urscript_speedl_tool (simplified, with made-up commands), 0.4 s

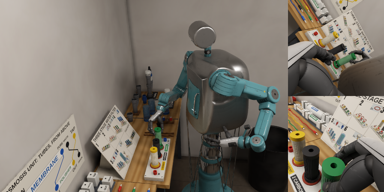R 8 870 1308, 16 86 -49, -95 0 -31, 35, tips 15 23 124, 24 72 125, 6 72 125. L 325 799 1146, -39 -3 92, 87 -34 35, 96, tips 15 12 123, 21 -106 124, 4 -106 125. Base. Camera 1017, -4 42 91, 100 9 0

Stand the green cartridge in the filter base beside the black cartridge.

right: speedl(in_tool([-0.006, -0.003, 0.007, 0.01, 0.02, -0.02]), a=5)
right: rq_move(202)
right: set_thumb([0.000, 0.000, 0.000])
right: set_index([0.000, 0.000, 0.000])
right: set_middle([0.000, 0.000, 0.000])
left: speedl(in_tool([0.000, 0.000, 0.000, 0.00, 0.00, 0.00]), a=5)
left: rq_move(0)
left: set_thumb([0.000, 0.000, 0.000])
left: set_index([0.000, 0.000, 0.000])
left: set_middle([0.000, 0.000, 0.000])
set_base([0.000, 0.000, 0.000])
